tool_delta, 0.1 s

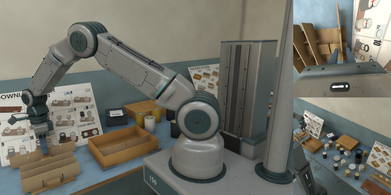R -430 417 747, 0 100 -1, -55 1 84, 26. Base. Camera 469, -1 27 96, 100 3 0

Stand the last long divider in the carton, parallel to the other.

R499500505 B500500500
